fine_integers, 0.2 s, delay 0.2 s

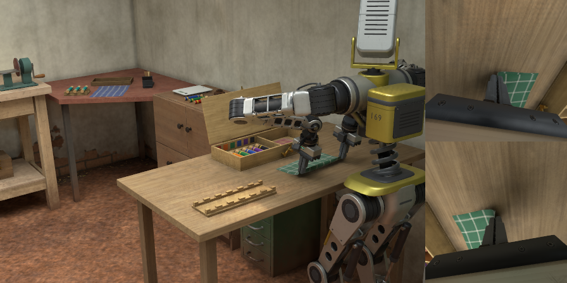R 314 -136 30, 23 3 -97, -97 -13 -23, 2. L 281 106 30, 23 3 -97, 96 13 23, 2. Base. Camera -1274 1376 833, 83 -46 -32, -50 -87 -4
31396,-13565,2955,-22255,19521,-2279,185,28074,10594,3047,19604,22372,2617,195,0,0,0

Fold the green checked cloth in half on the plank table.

29515,-13784,1933,-22074,19366,-2511,3290,26220,10378,1982,19477,22221,2928,3401,-16,-1,1
